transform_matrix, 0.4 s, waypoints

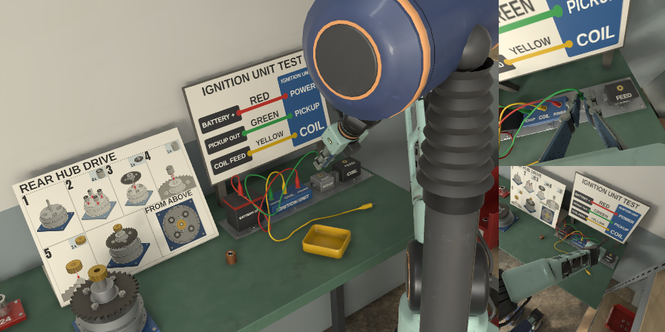R 695 -290 96, 63 1 -77, 1 -100 -1, 11. Base. Camera -386 524 861, 77 -41 -49, -53 -84 -12
matrix: 0.774 0.007 0.633 0.695 0.000 -1.000 0.011 -0.290 0.633 -0.008 -0.774 0.096; gripper: 0.011
base: 0.000 0.000 0.000

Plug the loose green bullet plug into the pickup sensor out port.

matrix: 0.771 0.004 0.637 0.701 0.000 -1.000 0.007 -0.297 0.637 -0.006 -0.771 0.094; gripper: 0.000
